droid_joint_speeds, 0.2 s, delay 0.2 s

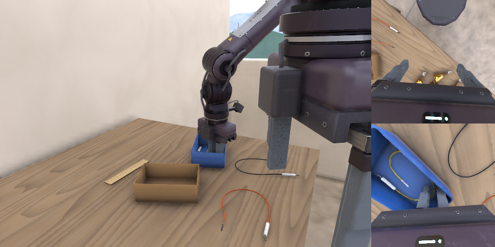R joints -34 109 -7 97 -47 10 71, 361 -522 19, 0 0 -100, -58 82 0, 15. L joints 149 -6 -127 110 -28 42 -150, 371 -59 234, 0 0 -100, 0 100 0, 110. Torso joints 723. Camera 493 125 374, -6 -94 -34, -100 8 -3

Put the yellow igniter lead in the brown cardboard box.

[-0.05, 0.01, 0.05, -0.02, 0.00, 0.02, 0.01, 0.89, 0.00, 0.00, 0.00, 0.00, 0.00, 0.00, 0.00, 0.00, 0.000]
